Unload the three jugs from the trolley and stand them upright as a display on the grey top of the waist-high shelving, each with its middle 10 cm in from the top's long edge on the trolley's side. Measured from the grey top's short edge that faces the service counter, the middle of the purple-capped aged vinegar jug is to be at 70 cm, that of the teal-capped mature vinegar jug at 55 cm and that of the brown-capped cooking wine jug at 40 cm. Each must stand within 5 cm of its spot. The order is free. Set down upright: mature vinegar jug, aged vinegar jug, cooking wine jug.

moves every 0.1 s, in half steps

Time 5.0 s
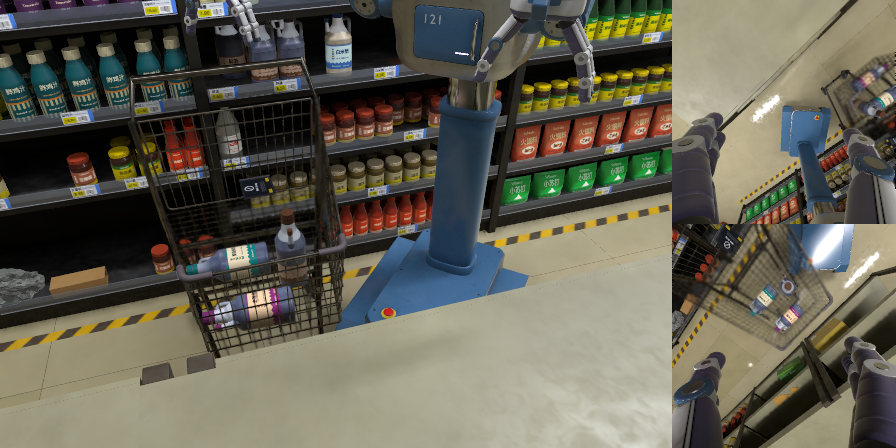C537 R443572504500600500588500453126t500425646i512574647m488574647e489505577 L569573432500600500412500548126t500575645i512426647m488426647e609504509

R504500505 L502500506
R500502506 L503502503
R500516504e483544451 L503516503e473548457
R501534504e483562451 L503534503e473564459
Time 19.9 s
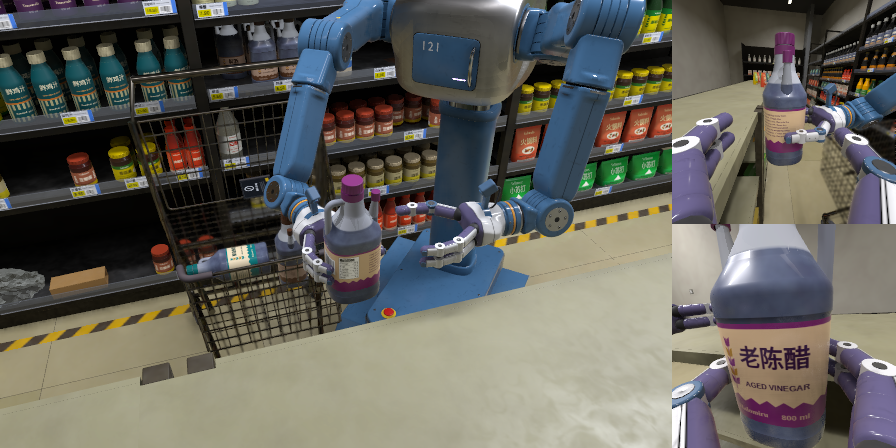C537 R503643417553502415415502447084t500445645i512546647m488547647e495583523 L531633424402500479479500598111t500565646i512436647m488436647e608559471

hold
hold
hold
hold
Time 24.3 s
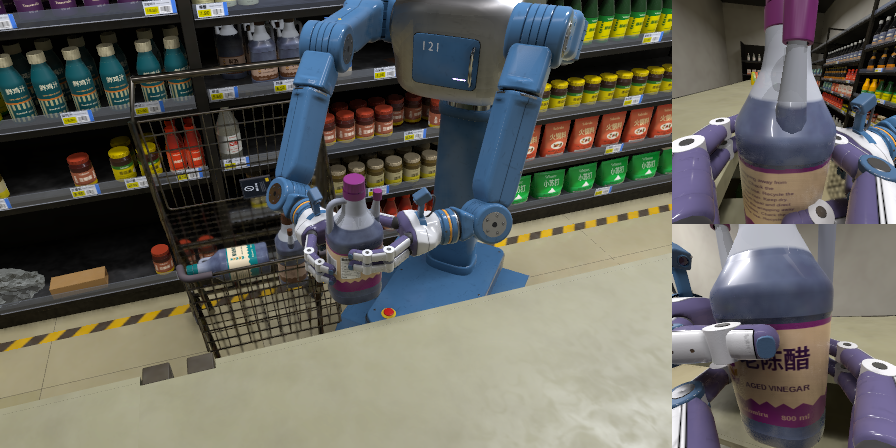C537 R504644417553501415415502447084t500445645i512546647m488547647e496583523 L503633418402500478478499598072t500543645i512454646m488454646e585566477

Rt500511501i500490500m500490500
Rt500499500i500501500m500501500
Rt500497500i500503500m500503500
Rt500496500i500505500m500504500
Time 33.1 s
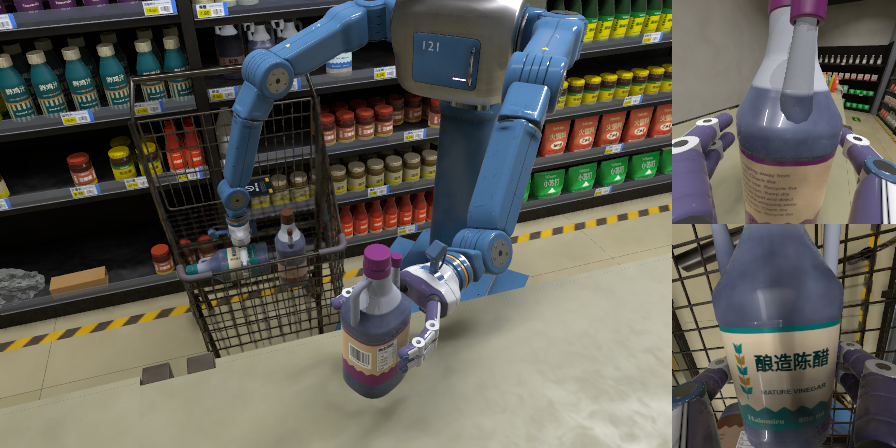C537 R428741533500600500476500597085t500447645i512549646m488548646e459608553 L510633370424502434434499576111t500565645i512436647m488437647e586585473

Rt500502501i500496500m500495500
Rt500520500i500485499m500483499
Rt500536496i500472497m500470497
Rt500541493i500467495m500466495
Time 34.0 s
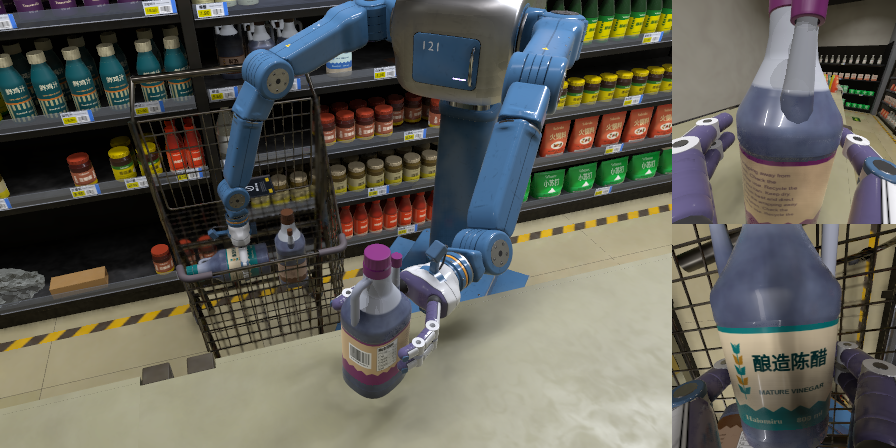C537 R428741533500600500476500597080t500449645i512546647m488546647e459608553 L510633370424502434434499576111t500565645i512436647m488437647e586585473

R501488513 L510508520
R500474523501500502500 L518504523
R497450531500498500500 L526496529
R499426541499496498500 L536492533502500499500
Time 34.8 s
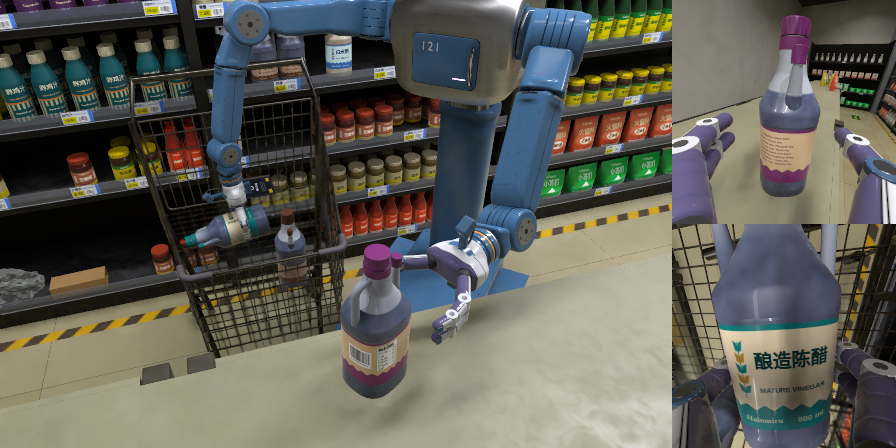C537 R429715546510599497463506593081t500449645i512547647m488547647e447583571 L523629380425505434434498575111t500565645i512436647m488437647e592568473

R522410524489472483500 L548462529510498498500
R526416511487470483500 L540460519513498499500
R529422502484470487500 L539466517513500499500
R530426495482472488500 L542470520509504501500
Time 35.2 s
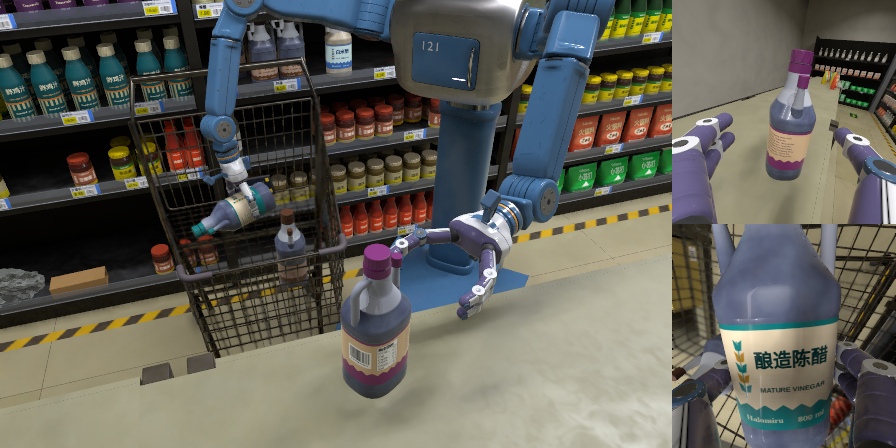C537 R434700545522597490445521581081t500449645i512547647m488547647e444573589 L531622384426511434433492574111t500565645i512436647m488437647e599555475

R532428488481472490500 L546476530505508502500
R531428480480472493500 L543486539500512506500
R528426468478472493500 L540492547496516506500
R526422456474474495500 L534494549493518505500
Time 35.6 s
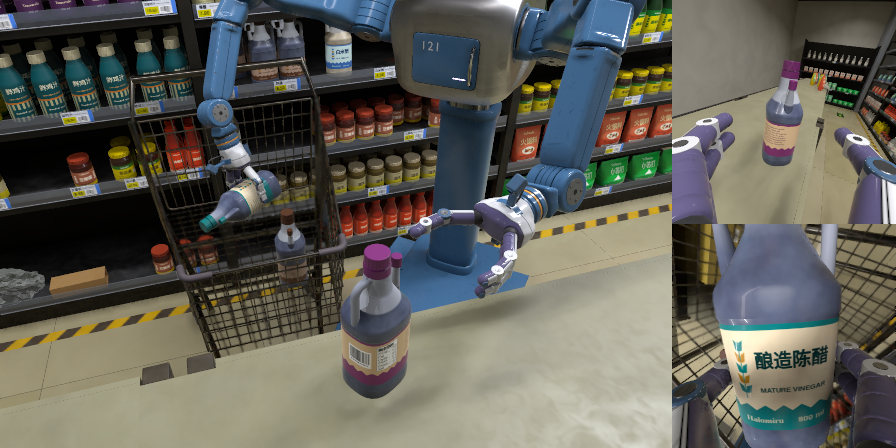C537 R439687537532593480431537563080t500450645i512547647m488547647e445568597 L539619392420508441441490580111t500565645i512436647m488437647e610550476

R522420446474478499500 L528494549491518504500
R520418441475480501500 L519494549489518500500
R517416433474482504500 L511494550489516498500
R517420427474484506500 L504496550488514496500
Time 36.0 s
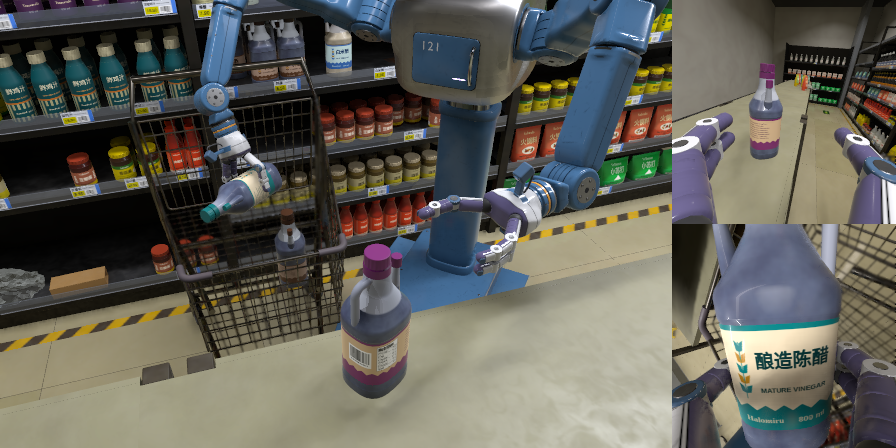C537 R443671521534588468422546543080t500450645i512547647m488547647e448560594 L541619403413504451451496587111t500565645i512436647m488436647e618549475

R516424425476486505500 L499496552490514497500
R518426424477486507500 L496494555493512498500
R523430420475484507500 L492494557496510501500
R529434418475482507500 L491492555500510504500
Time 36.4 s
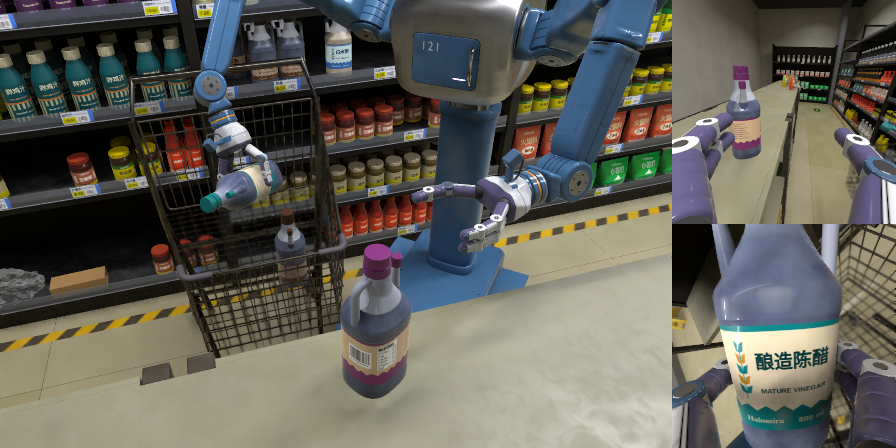C537 R448657502535584458416548525080t500450645i512547647m488547647e454551583 L538618414409502458458500591111t500565645i512436647m488436647e619547477

R534438416472482506500 L492492550500510504500
R539440418472480506500 L493494543499508503500
R544444421472478504500 L495494538499508503500
R546448424471476503500 L499494530500508500500
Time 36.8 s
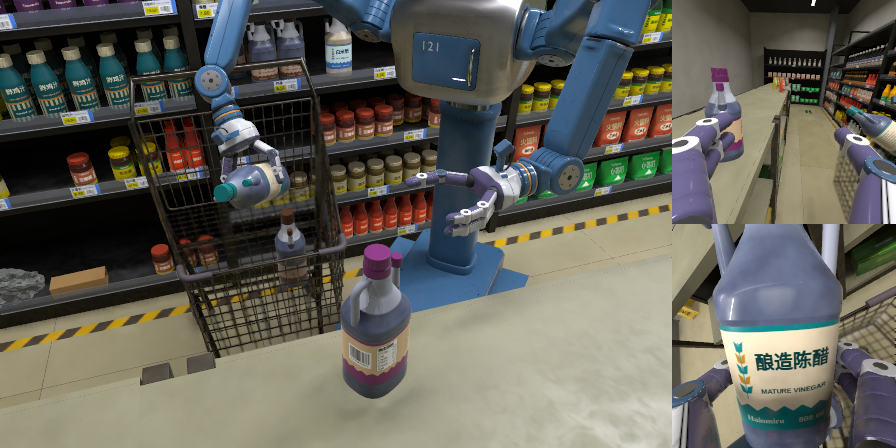C537 R457646483540576449412548502080t500450645i512547647m488547647e463544570 L536617423407501464464500593111t500565645i512436647m488436647e618545478

R547454426468478501500 L500494522500506500500
R547458428467480502500
R548460426467480502500 L504496505
R551464427467480502500
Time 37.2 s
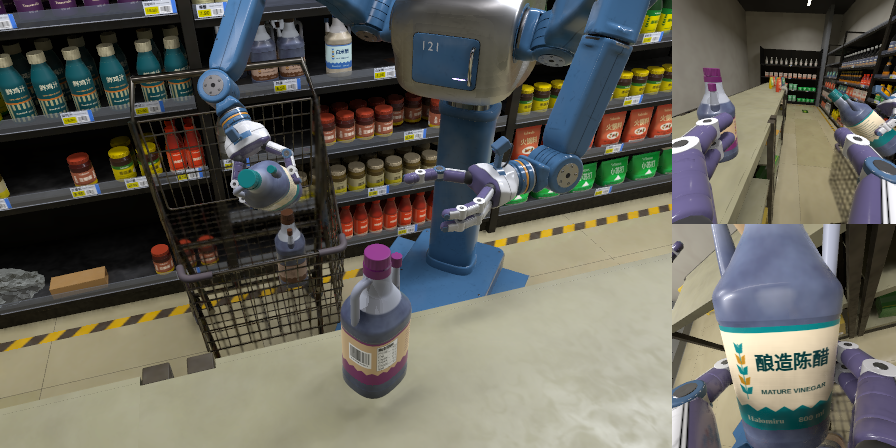C537 R466639466548564440413544477080t500450645i512547647m488547647e471544558 L535617424406501465465500594111t500565645i512436647m488436647e618544478

R553468426464482501500
R556470423463484499500
R557474425463486499500
R560476423463486499500
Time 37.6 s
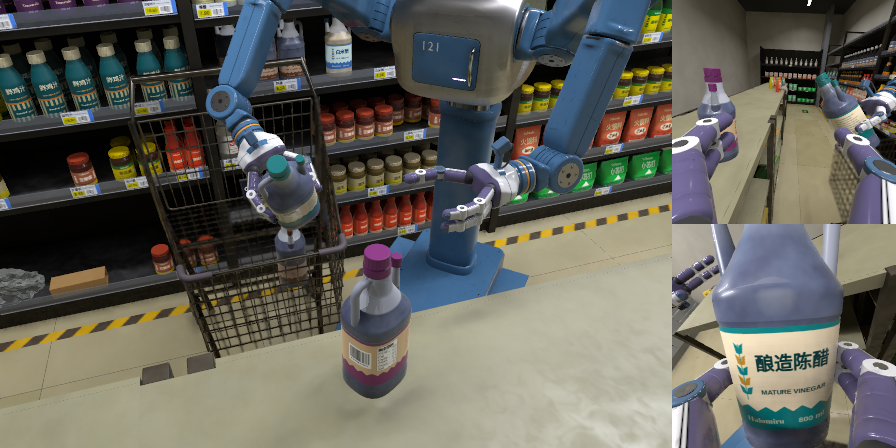C537 R478634449555548432417535457080t500450645i512547647m488547647e478548546 L535617424406501465465500594111t500565645i512436647m488436647e618544478

R563480424463488499500
R566482425461490500500
R569484428461490500500
R572484431461492500500
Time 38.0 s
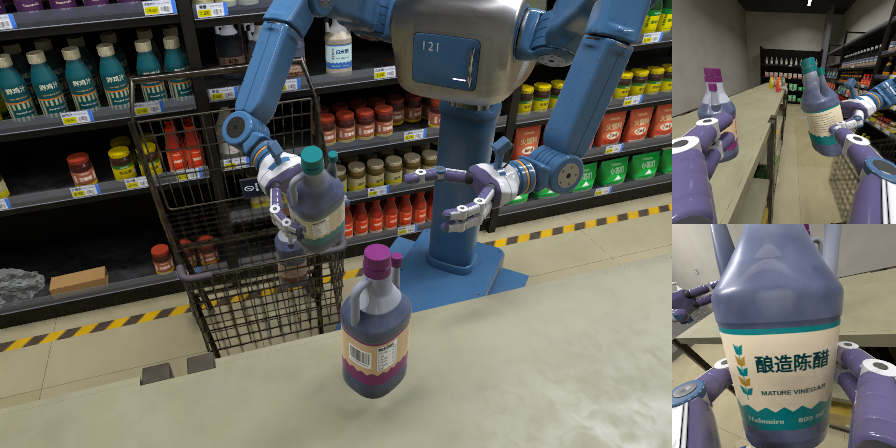C537 R491631432561529426421521442080t500450645i512547647m488547647e486558534 L536617424406501465465500594111t500565645i512436647m488436647e618544478

R574484437463494499500
R571484445465494498500
R566484453467496498500
R557486463471498498500
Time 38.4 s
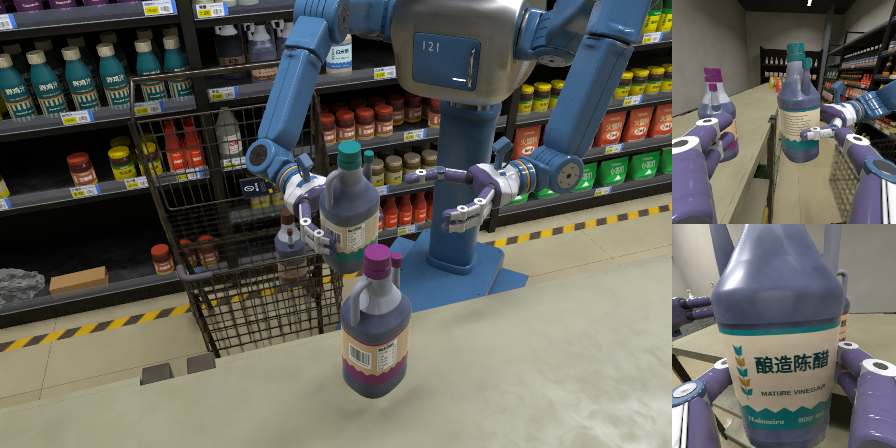C537 R505628419564510424423507436081t500450645i512547647m488547647e494569526 L536617424406501465465500594111t500565645i512436647m488436647e618544478

R549486472476498499500
R541486480480498499500
R529488493487500501500
R516490502
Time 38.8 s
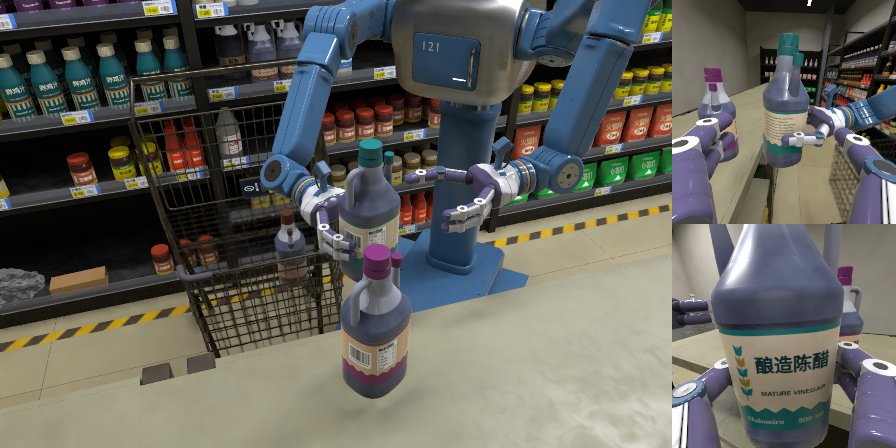C537 R511627413564501424424499436081t500450645i512547647m488547647e498576523 L536617424406501466466500594111t500565645i512436647m488436647e618544478

hold
hold
hold
R508492510
hold
